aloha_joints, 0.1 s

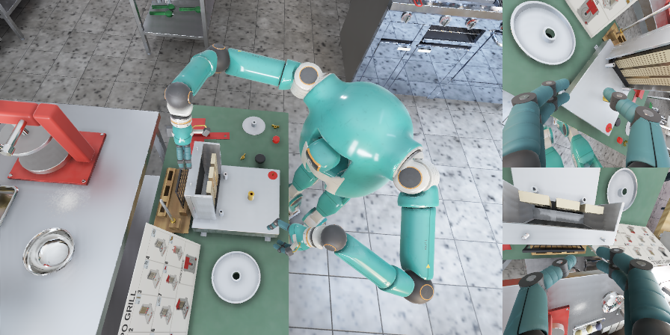R joints 84 73 -46 93 98 -90 -18, 539 -264 367, 22 25 -94, 48 81 33, 29, tips 0 -24 145, 12 23 146, -12 23 147. L joints 47 55 -32 129 -115 71 -20, 429 88 223, 34 -54 -77, -8 -83 55, 50, tips 0 34 146, 12 -33 147, -12 -33 147. Torso joints 468. Base. Camera 690 204 1174, -33 -35 -88, -78 62 5
[0.825, 0.967, -0.555, 2.257, -2.000, 1.243, -0.351, 0.39, 0.000, 0.034, 0.146, 0.012, -0.033, 0.147, -0.012, -0.033, 0.147, 1.467, 1.273, -0.810, 1.616, 1.705, -1.563, -0.318, 0.23, 0.000, -0.024, 0.145, 0.012, 0.023, 0.146, -0.012, 0.023, 0.147, 0.468, 0.000, 0.000, 0.000]

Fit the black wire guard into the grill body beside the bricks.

[0.823, 0.967, -0.556, 2.256, -2.000, 1.242, -0.352, 0.40, 0.000, 0.034, 0.146, 0.012, -0.033, 0.147, -0.012, -0.033, 0.147, 1.477, 1.257, -0.832, 1.509, 1.739, -1.596, -0.652, 0.23, 0.000, -0.024, 0.145, 0.012, 0.023, 0.146, -0.012, 0.022, 0.147, 0.469, 0.000, 0.000, 0.000]
